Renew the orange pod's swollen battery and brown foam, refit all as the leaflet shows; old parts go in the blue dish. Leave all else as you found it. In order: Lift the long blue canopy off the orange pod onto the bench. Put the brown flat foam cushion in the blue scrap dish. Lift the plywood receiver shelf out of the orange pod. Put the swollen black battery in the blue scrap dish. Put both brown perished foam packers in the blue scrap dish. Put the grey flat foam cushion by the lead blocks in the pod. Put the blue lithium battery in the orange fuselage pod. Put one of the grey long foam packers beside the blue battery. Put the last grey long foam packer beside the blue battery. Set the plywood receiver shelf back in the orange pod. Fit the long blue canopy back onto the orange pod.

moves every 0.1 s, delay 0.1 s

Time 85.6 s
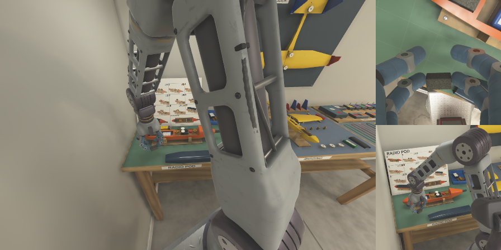C538 R452609358491599512583501555027t518479646i518522647m482523647r482477647e502480296 E470538

R504487511513482511500
R502496508508487509500m500496498
R502498506507489508500r500504499
R502498507507490507500
R502498506507490507500m500496499
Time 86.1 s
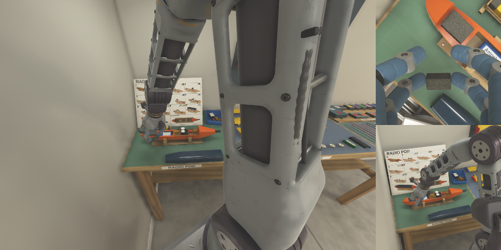C538 R453603362471592525566501575027t518479646i518522647m482522646r482477647e508478293 E470538

R502499507506490507500r500505499
R503499506505490508500
R502500507504490508500
R502500507505490508500
R501500507505490508500
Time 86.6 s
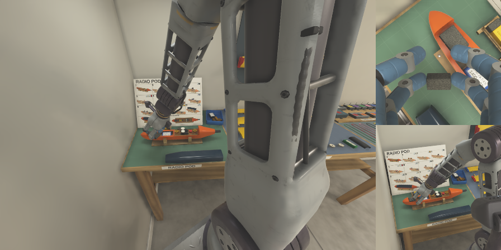C538 R454603366454584527552501586027t518479646i518522647m482522646r482478647e511478295 E470538

R502500506505490508500
R503501510505485512500
R505503516507478519500m500496500
R505505521507473525500
R506506521506472527500
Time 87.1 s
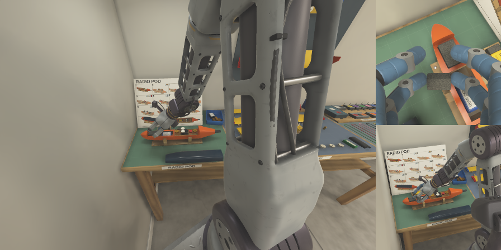C538 R454603370433572521531501595027t518479646i518522647m482522646r482478647e513481305 E470538

R505507517503476523500
R504509512501482517500
R502508506500489511500m500496499
R501505503
hold
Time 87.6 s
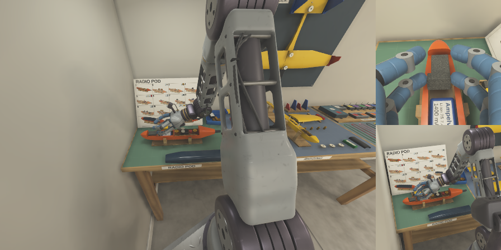C538 R456605377410543496496500600027t518479646i518522647m482522647r482478647e518497333 E470538

hold
hold
Rm500496498
Rr500504498
R500504500500499500500
